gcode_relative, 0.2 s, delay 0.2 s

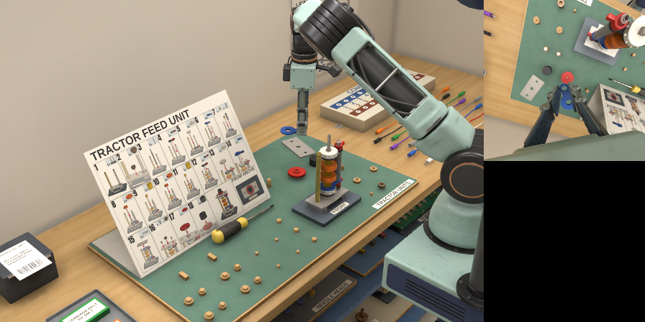R 564 -155 965, 1 1 -100, -58 81 0, 21. Base. Camera -379 981 1748, 62 -60 -52, -71 -70 -4

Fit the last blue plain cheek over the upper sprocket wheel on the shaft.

G91 G1 X-41.5 Y10.6 Z28.6 A0.1 B-0.2 C16.5 S0.0
